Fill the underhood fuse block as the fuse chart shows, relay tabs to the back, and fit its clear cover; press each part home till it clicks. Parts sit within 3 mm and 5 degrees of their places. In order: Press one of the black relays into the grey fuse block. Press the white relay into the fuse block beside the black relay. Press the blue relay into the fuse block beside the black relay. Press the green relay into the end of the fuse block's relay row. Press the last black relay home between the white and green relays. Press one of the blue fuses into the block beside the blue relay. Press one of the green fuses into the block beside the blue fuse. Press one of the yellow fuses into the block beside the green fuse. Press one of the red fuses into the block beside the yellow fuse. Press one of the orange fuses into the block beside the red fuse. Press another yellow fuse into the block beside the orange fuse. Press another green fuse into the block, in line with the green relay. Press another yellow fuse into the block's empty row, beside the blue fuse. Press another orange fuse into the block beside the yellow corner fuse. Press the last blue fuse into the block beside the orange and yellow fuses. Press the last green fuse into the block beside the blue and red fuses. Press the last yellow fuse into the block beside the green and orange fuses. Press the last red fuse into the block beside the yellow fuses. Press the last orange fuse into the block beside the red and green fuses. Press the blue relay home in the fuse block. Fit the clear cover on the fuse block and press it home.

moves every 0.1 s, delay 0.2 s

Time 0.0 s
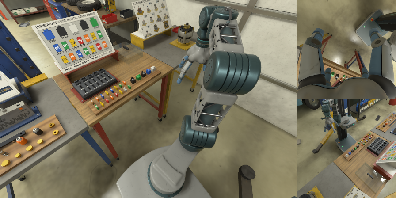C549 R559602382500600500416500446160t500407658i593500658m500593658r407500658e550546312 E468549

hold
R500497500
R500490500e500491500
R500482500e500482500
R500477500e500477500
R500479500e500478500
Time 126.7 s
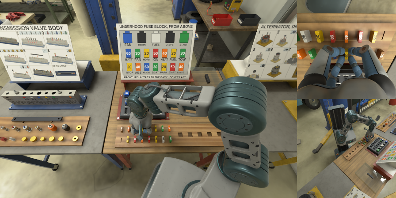C555 R493655315500600500428500569018t500482658i519500658m500518658r481500658e548555285 E529554

R500499500t500513492i480500488m500481488r519500488
R500493500m500481489r519500489
R500484501i481500489
R500474503i481500489
R499469507
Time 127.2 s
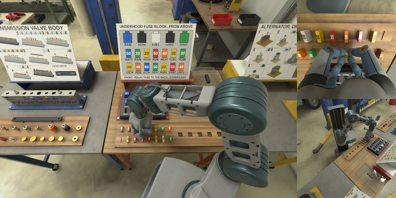C555 R493654315500600500428500569012t500484656i516500656m500516656r484500656e549554285 E529554

R496471517
R494478527
R492487539
R491493547
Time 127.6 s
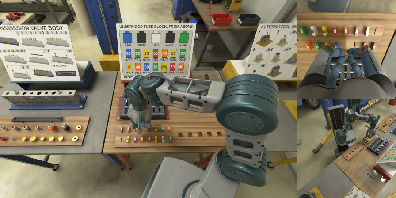C555 R492643319499600500428500569012t500484656i516500656m500516656r484500656e551552285 E529554

R490498552
R489501553
R491503548
R493505538
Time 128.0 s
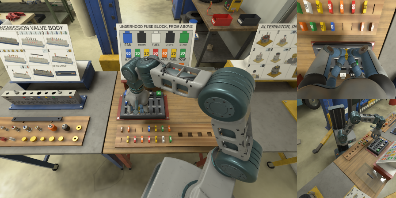C555 R488639337500600499428501569012t500484656i516500656m500516656r484500656e544556295 E529554

R496506523
R497506510
R499503502
hold
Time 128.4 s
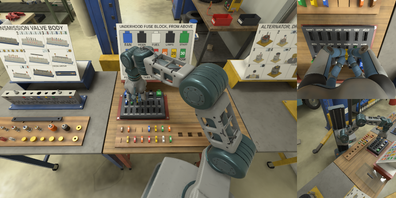C555 R485640353500600499428501569012t500484656i516500656m500516656r484500656e537562306 E529554

hold
hold
R500506499
R501512499500501501500
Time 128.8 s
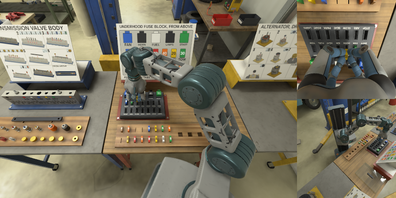C555 R485641354500600500428500569012t500484656i516500656m500516656r484500656e537562306 E529554

R501514499
R500513500500500500500
R499513499
R500512499e498507502
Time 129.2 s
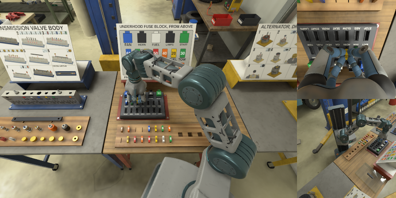C555 R485645354499600500429500570012t500484656i516500656m500516656r484500656e537563306 E529554

R501513500
R501514500
R500513500
R501510500
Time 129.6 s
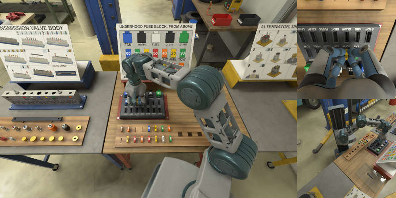C555 R485648354499600500428499570012t500484656i516500656m500515656r484500656e536565307 E529554

hold
hold
R501506500t500506497i490500495m500490495r510500495
R501501500t500500501i500500501m500499500r500500501
R501500500t500498500i502500500m500502500r498500500
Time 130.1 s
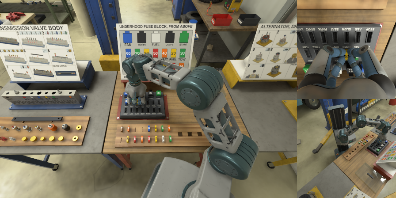C555 R485649354499600501428499570012t500484655i515500656m500515656r484500656e536565307 E529554

R501498500t500496500i504500500m500504500r496500500
R501493500t500492500i508500500m500508500r492500500
R500486499t500490500i510500500m500510500r490500500
R500481495t500494501m500508501r493500501
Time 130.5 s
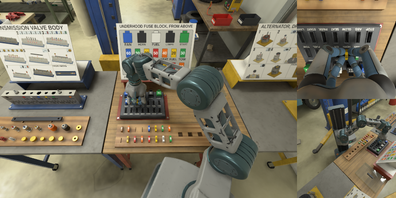C555 R485649354500600500428500570018t500482656i518500657m500518656r482500656e537564307 E529554

R499480489i501500501m500502501r499500501
R499486475t500504499i492500498m500493498r507500498
R499494461t500503501i497500501m500497501r503500501
R499498451t500503499i496500498m500495498r505500498
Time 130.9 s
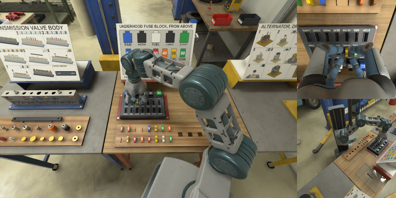C555 R485642351499600500428500570035t500473657i527500657m500527657r473500657e538562304 E529554

R499499448t500508497i489500495m500488495r512500495
R499500447t500500501i501500501m500501501r498500501
R499502447
R499504448i507500503
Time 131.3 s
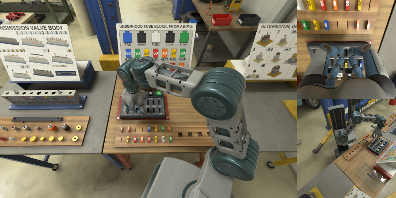C555 R484640333499600500428499570022t500478655i519500655m500519655r481500655e543556294 E529554

R499507451
R499511458
R500515467
R500515480e498504493
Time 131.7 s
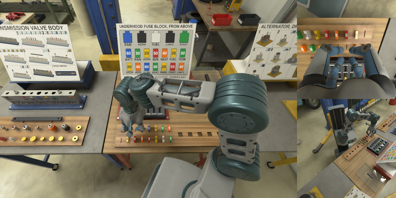C555 R484642311499600501428499570028t500476658i523500657m500523657r476500657e547552284 E529554

R500513490
R500509496
R499505499
hold
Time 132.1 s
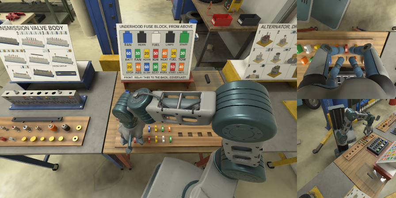C555 R484648301500600500428500570028t500476658i524500657m500523657r476500657e546553281 E529554

hold
hold
R500507500
R501514500500499499500
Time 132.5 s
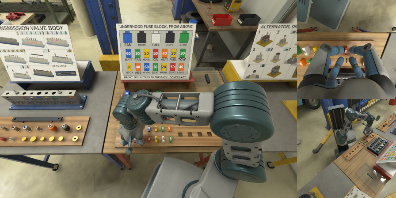C555 R484649301500600500428500570028t500476658i524500657m500523657r476500657e546553281 E529554

R501516500
R500513500500500500500
R500508500
hold
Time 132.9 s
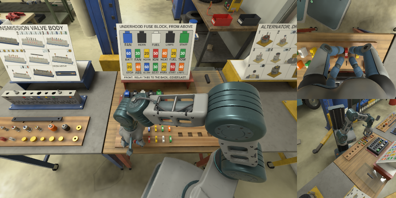C555 R484655301501600500428501569028t500476658i524500657m500524657r476500657e544554281 E529554

hold
Rt500506500i496500500m500495500r505500500
hold
Rt500506500i496500500m500495500r505500500
Rt500504500i496500500m500495500r505500500
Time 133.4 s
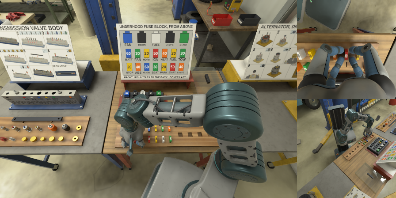C555 R484656301500600500428500569026t500478658i523500657m500523658r477500658e543555282 E529554

Ri495500500
Rt500504498i496500498m500495498r504500498
R500499500t500509495i489500494m500488493r512500493
R500492500t500510494i486500492m500485491r515500491
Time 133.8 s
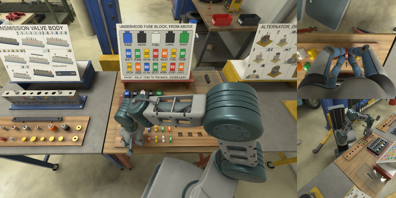C555 R484656301500600500428500569016t500483658i519500658m500518658r482500658e543555282 E529554

R500483500t500508495i489500494m500488493r511500494
R501473503t500509495i486500493m500485492r513500493
R502468509t500512493i482500490m500481489r517500490
R504471520t500513493i481500489m500480488r519500489
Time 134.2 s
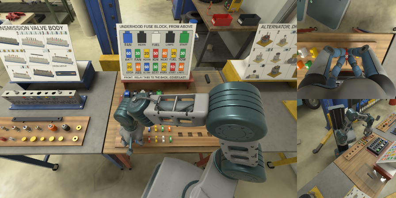C555 R484652301500600500428500569012t500485656i517500656m500516657r484500656e545554281 E529554

R505478531
R507487542
R509494549
R510498554
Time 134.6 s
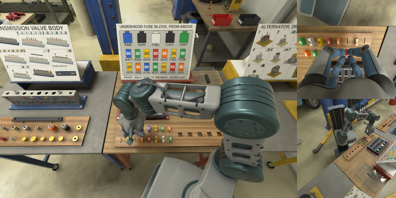C555 R485641309500600500428500569011t500485656i517500656m500516656r484500656e548551283 E529554

R509500556
R510501556
R510501554
R509502548
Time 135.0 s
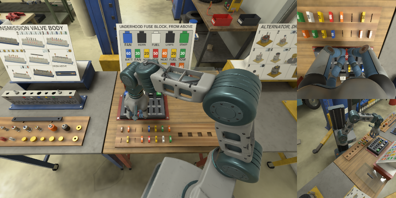C555 R489639331500600499428501569011t500485656i517500656m500516656r484500656e546554292 E529554

R507505540e494514521
R504506525e496510513
R502506510e499507505
R500503501e500502500
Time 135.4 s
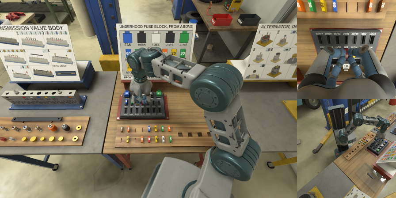C555 R493640351500600499428501569011t500486656i516500656m500516656r485500656e543559303 E529554

hold
hold
hold
hold
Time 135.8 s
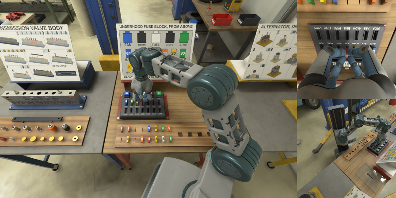C555 R493641354500600500428500569011t500486656i516500656m500516656r485500656e543561304 E529554

R500505500501500501500
R500509500
R501512499
R500513499500499500500
R500513500
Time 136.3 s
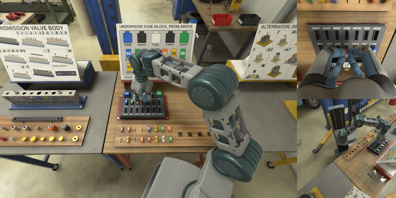C555 R493643354499600501428499569011t500486656i516500656m500516656r485500656e543561304 E529554

R501512500
R501513500
R501514500
R500513500
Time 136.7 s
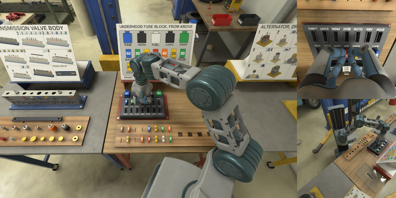C555 R493648354499600501427499569011t500486656i516500655m500515656r485500656e543562305 E529554

hold
hold
R501506500t500506497i491500495m500490495r510500495
R501501500t500500501i500500501m500500501r500500501
R501500500t500498500i502500500m500502500r498500500
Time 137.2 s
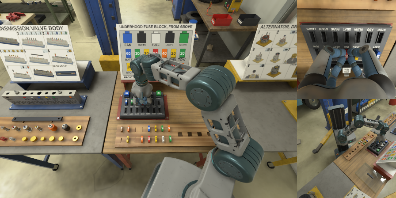C555 R493649354499600501427498569011t500486656i516500655m500515656r485500655e542563305 E529554

R501498500t500496500i504500500m500504500r496500500
R500492500t500490500i509500500m500508500r491500500
R500485500t500489500i510500500m500510500r489500500
R498480495t500492501i507500501r492500501
